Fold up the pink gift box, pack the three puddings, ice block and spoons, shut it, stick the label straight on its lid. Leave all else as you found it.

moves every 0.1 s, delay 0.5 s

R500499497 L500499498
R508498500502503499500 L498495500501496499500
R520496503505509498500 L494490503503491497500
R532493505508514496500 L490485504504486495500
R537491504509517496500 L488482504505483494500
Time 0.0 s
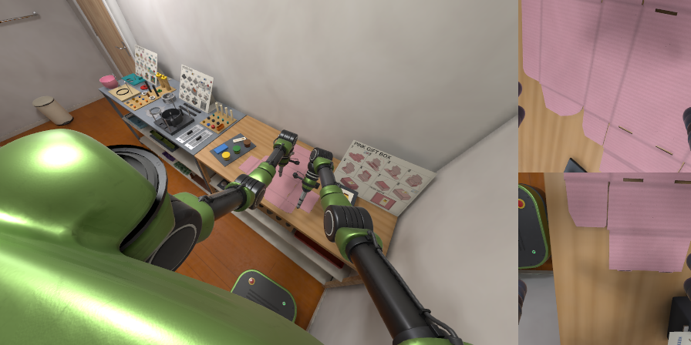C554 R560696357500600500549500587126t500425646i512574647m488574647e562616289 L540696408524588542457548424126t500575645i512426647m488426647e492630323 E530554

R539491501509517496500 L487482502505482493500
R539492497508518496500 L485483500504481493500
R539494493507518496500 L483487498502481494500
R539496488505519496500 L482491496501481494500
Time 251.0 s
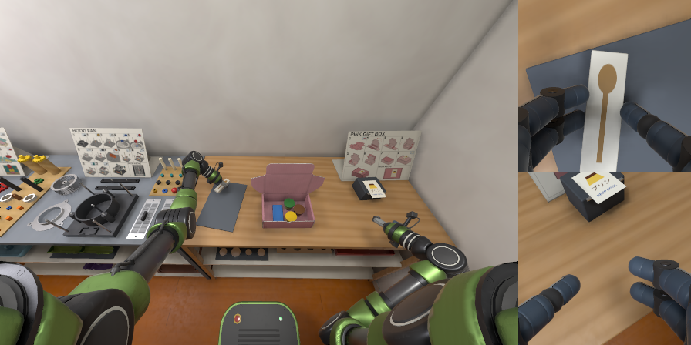C548 R629659328532567567588505453040t500471645i512528647m488528646e559657242 L449690400518594529584501446025t500521645i512479647m488478646e437627309 E500548

L533486452518489487500t500491497
L538484451516489487500
L543481451513489488500
L547478453508490490500
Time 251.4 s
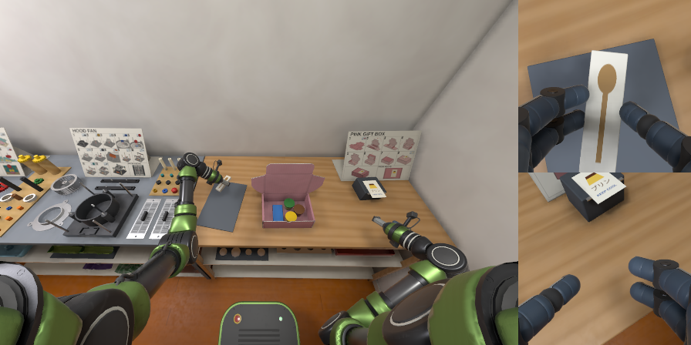C548 R629659328532567567588505453040t500471645i512528647m488528646e559657242 L455678392523587543588500453025t500521645i512479647m488478646e439640294 E500548

L550477455503492491500
L554478460498493493500
L558483466494494496500
L562493475489492499500
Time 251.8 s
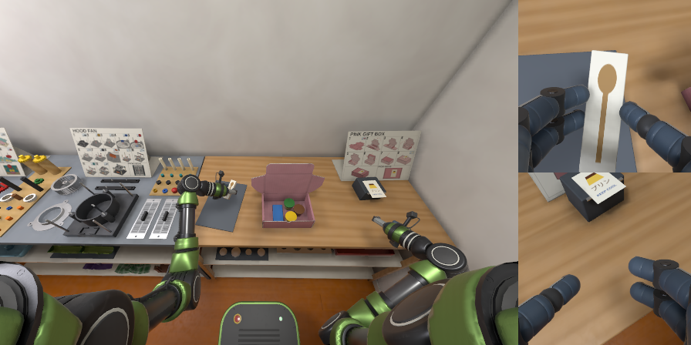C548 R629659328532567567588505453040t500471645i512528647m488528646e559657242 L466672377527574562593496464025t500521645i512479647m488478646e444653269 E500548

L565503485485491503500t500492498m500507498
L564513495483490506500t500491497m500508497
L562520503481490508500
L559524506481490509500m500508498
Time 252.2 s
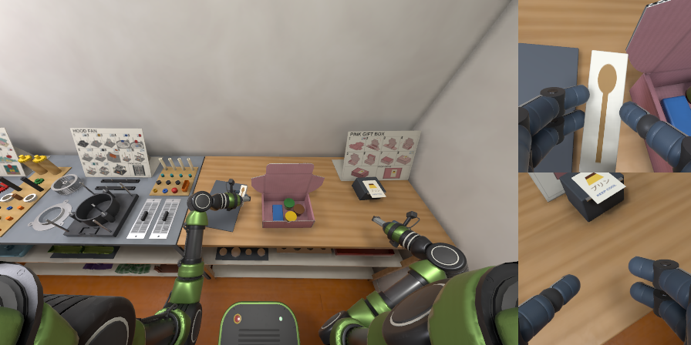C548 R629659328532567567588505453040t500471645i512528647m488528646e559657242 L483665363526569567596489474025t500521645i512479647m488478646e447657250 E500548

L556525508481490509500
L547521507484491508500
L537517505487493506500
L522509502
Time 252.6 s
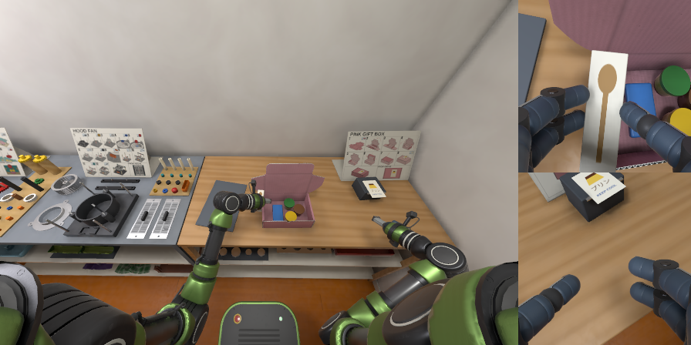C548 R629659328532567567588505453040t500471645i512528647m488528646e559657242 L505667359516581556599489486025t500521645i512479647m488479646e451656252 E500548

L510504500
Lt500492498i500508498m500507498
L499500499500500500500t500494498i500506498m500505498
hold
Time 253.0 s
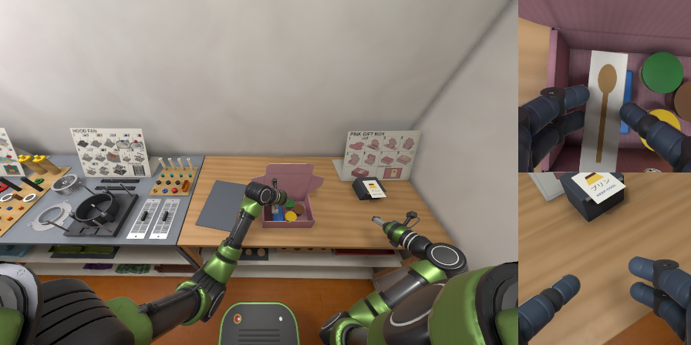C548 R629659328532567567588505453040t500471645i512528647m488528646e559657242 L522676361502592539600498499025t500521645i512479647m488479646e461652267 E500548

L499499499
L499506499
L499518499
L498531499
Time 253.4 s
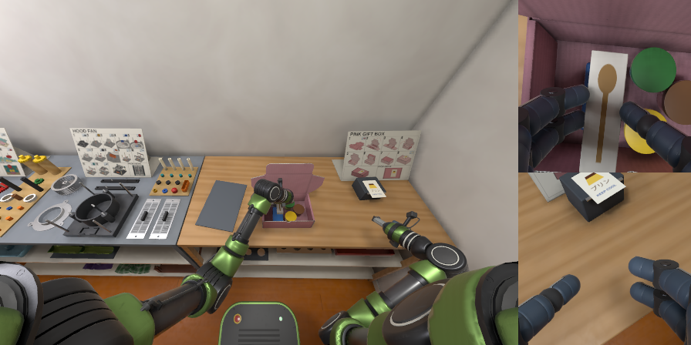C548 R629659328532567567588505453040t500471645i512528647m488528646e559657242 L526677361499594535600500502025t500521645i512479647m488479646e466650271 E500548

L498538499
L498537499
L499531499
L499524499
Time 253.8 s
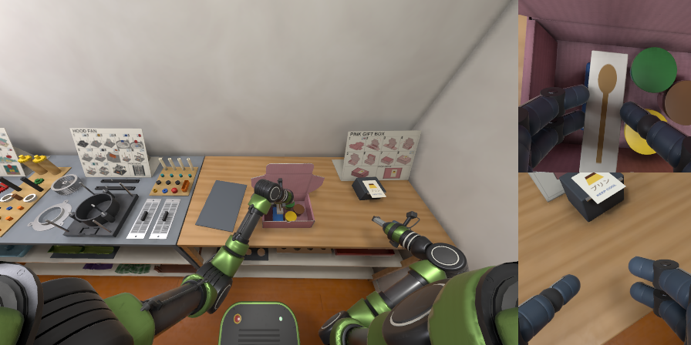C548 R629659328531567567588505453040t500471645i512528647m488528646e559657242 L526679361499594535600500502025t500521645i512479647m488478646e466650271 E500548

L499519499
L499513499
L499507499
hold
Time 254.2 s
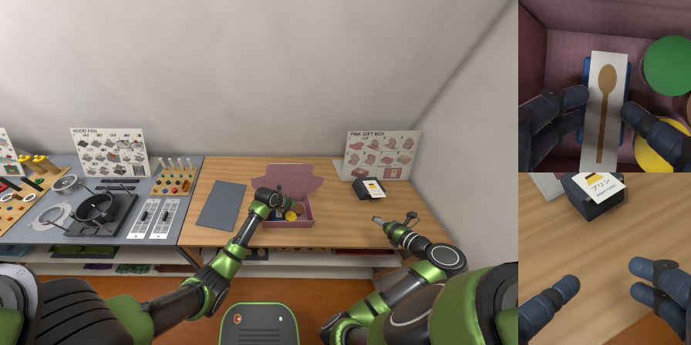C548 R629659328532567567588505453040t500471645i512528647m488528646e559657242 L526691361499594534600500502025t500521645i512479647m488478646e465651269 E500548

L499501499
Lt500492498i500507498m500506499
Lt500491497i500508497m500507498
Lt500493498i500507498m500506499
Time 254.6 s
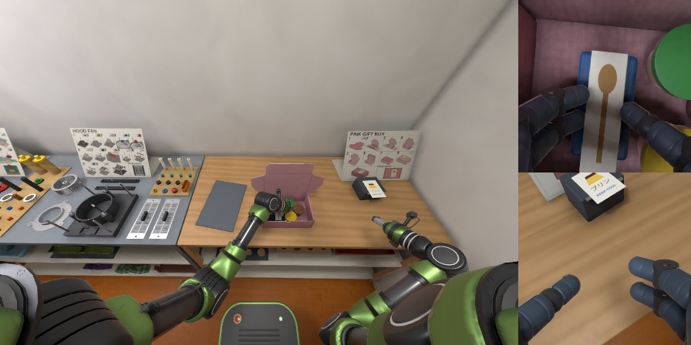C548 R629659328531567567588505453040t500471645i512528647m488528646e559657242 L526697361499594534600500502025t500521645i512479646m488478646e464651268 E500548

L499500499t500498500i500502500m500502500
Lt500501500i500499500m500499500
L499499499t500502500i500498500m500498500
L499496499t500503500i500496500m500496500
L499487499
L499476499t500502500i500497500
L499467499t500502500
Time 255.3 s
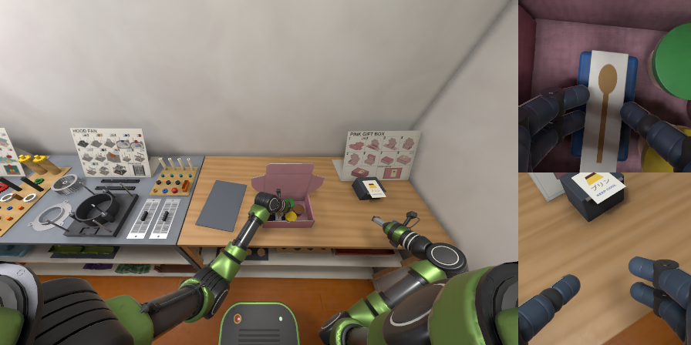C548 R629659328531567567588505453040t500471645i512528647m488528646e559657242 L526697362499594535600500502026t500522645i512479646m488479646e464651269 E500548

L499463499
L495458496503502500500
L489455492506505499500t500501500
L480461486511509498500
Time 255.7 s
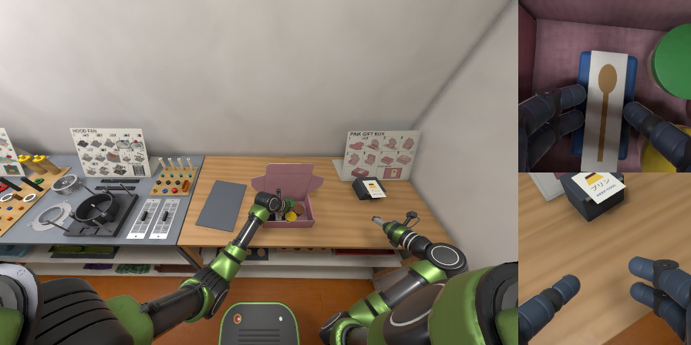C548 R629659328531567567588505453040t500471645i512528647m488528646e559657242 L526696361499594534600500502032t500525645i512476647m488475646e464651268 E500548

L474470482515512498500
L470478480517514497500
L469481480518515497500
L470483480518514497500
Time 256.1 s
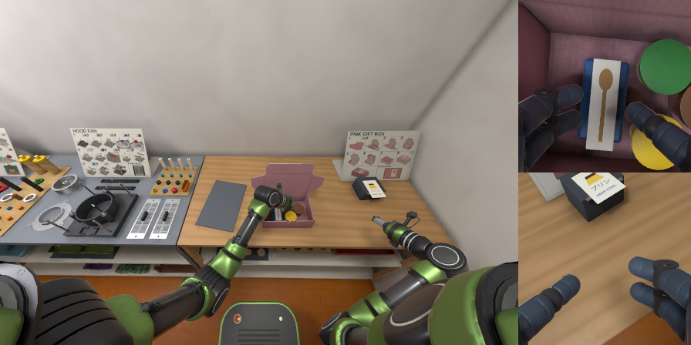C548 R629659328531567567588505453040t500471645i512528647m488528646e559657242 L526684361499594535600500501035t500527645i512474646m488474646e465651269 E500548

L471484481518514497500
L475486483516512498500
L479488487512509498500
L487492491508506499500
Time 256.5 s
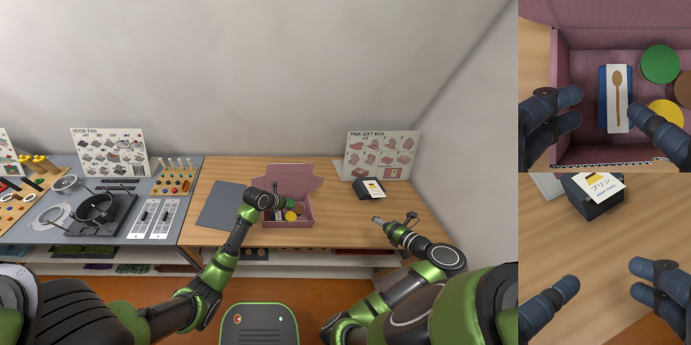C548 R629659328531567567588505453040t500471645i512528647m488528646e559657242 L519673356507587549599499489036t500527645i512474646m488474646e458654260 E500548

hold
hold
hold
hold
